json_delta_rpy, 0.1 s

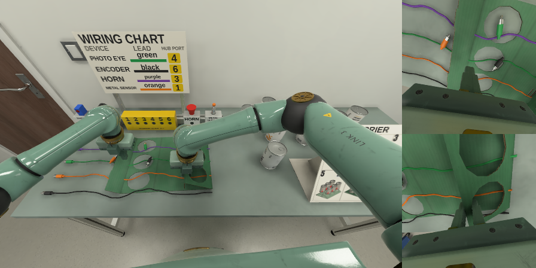R 396 25 913, 0 10 -100, -2 -100 -10, 15. L 481 274 938, 1 10 -99, -3 -99 -10, 0. Base. Camera 120 -7 1449, 66 -6 -75, -10 -100 0

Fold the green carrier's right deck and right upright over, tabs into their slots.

{"right": {"grip": 0.06}}
